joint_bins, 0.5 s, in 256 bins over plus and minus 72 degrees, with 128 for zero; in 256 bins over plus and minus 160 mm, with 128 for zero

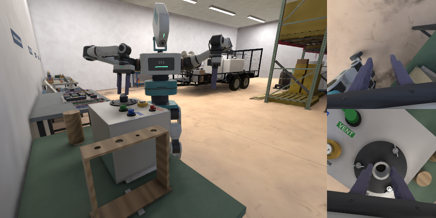R joints 119 59 -105 122 -84 91 92, 412 -269 358, 18 -10 -98, -50 -86 0, 46. L joints 130 50 -122 97 -66 88 -69, 462 290 389, 0 0 -100, 95 -33 0, 47. Torso joints 397. Base. Camera 1362 -122 522, -95 10 -28, 11 99 -2

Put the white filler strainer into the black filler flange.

126 128 127 129 126 127 129 122 128 128 128 128 128 128 128 93 128 128 128 128
